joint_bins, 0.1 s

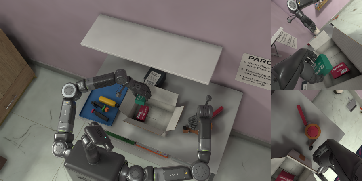R joints 98 68 -67 85 -82 108 -67, 495 -389 198, 4 74 -67, -3 -67 -74, 0, tips 15 41 124, 21 51 126, 4 50 125, -12 51 122, -28 53 110. L joints 117 16 -92 76 120 -61 -34, 536 -64 232, 10 0 -99, -1 100 0, 56, tips 15 -10 125, 21 -81 126, 4 -81 125, -12 -74 121, -28 -77 109. Torso joints 181. Base. Camera -232 -532 1856, 42 28 -86, 37 -92 -11

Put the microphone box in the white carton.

128 128 128 128 128 128 128 0 128 128 128 128 128 128 128 128 128 128 128 128 128 128 128 126 121 128 127 126 131 130 109 128 128 128 128 128 128 128 128 128 128 128 128 128 128 128 128 128 128 128
